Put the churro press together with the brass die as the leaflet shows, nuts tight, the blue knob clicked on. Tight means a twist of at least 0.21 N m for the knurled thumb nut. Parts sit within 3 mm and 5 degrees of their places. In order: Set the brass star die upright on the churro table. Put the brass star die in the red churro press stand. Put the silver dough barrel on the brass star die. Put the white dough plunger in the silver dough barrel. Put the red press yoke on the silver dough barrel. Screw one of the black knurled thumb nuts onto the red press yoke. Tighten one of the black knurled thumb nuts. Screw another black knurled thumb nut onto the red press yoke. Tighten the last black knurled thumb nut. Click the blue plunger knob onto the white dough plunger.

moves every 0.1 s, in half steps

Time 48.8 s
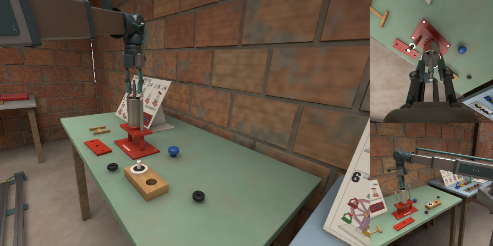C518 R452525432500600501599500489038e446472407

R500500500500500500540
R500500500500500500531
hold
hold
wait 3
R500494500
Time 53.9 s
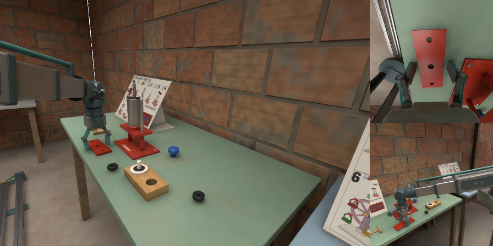C518 R414584425500600500571500570072e413523401

R500500500500500500460
R500500500500500500460
R500500500500500500490
R500500500500500500490
R500500500500500500490
R500492500
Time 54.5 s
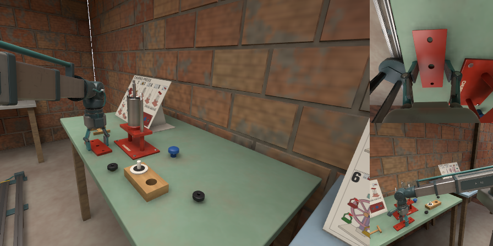C518 R414584425500600500571500570057e413523401

R500478500
R500456500
R499430498
R500404500
R500382500500502500500
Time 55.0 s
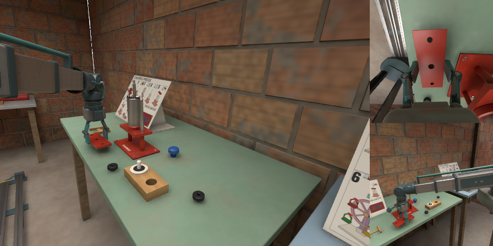C518 R414577425500600500571500570057e413515401

R500366500
R500358500500504500500
R499354498
R499354498500504500500
R503354501
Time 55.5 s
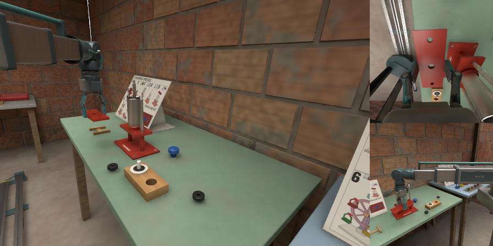C518 R413547425500600500572500569057e412491400

R510356501500504500500
R524360504500504500500
R545366508500504500500
R568380512500504500500
R592398516500504500500
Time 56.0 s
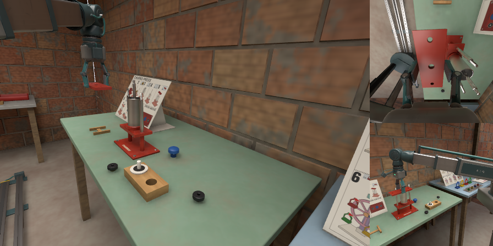C518 R419519426500600500574500567057e418467402

R613420519500504500500
R626438521
R629458521500502500500
R621478521500504500500
R598498517
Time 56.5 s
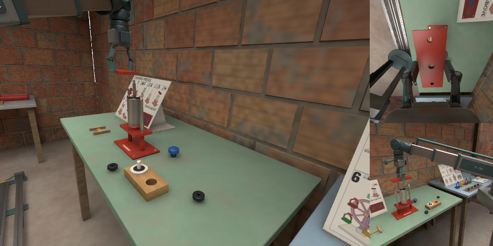C518 R444507430499600500576500565057e439456406

R563516510
R534522505
R513518502
hold
hold
